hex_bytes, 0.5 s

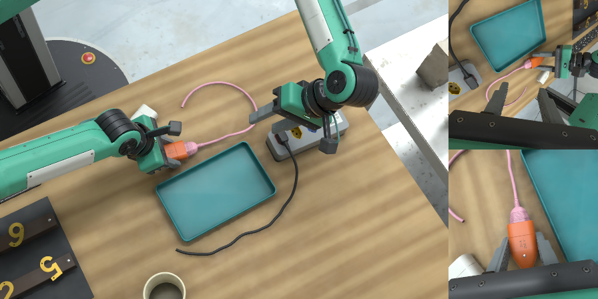R -48 1232 477, 46 87 15, 31 0 -95, 42. L 142 1064 480, -60 80 1, -80 -60 6, 50. Camera 1249, 5 93 37, 100 -6 0

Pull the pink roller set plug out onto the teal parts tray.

9888475C67978E1567B4481E8138377E08088288B9
